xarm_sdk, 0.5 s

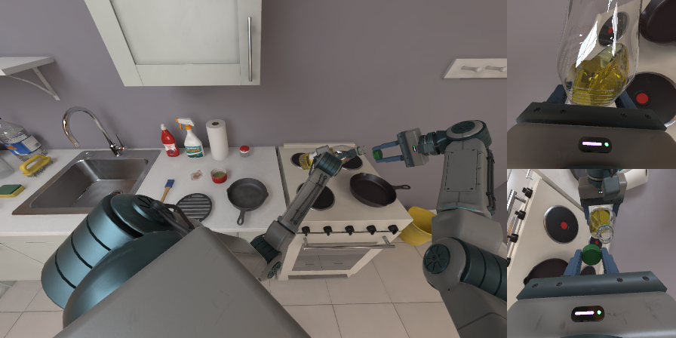R 797 87 331, 1 74 -67, 20 65 73, 35. L 772 257 234, 80 32 -50, -22 -63 -75, 75. Head 44 42. Camera 118 58 725, 53 51 -67, 69 -72 0
right.set_servo_cartesian([796.8, 87.1, 330.9, 132.6, -8.4, 171.9])
right.set_gripper_position(274)
left.set_servo_cartesian([772.4, 257.1, 234.1, -124.0, -25.7, -51.8])
left.set_gripper_position(583)
head.move(43.9, 42.2)

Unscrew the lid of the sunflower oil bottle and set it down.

right.set_servo_cartesian([803.2, 80.1, 182.7, 157.0, -31.8, 113.9])
right.set_gripper_position(232)
left.set_servo_cartesian([691.8, 359.6, 216.3, -120.9, -24.9, -43.2])
left.set_gripper_position(535)
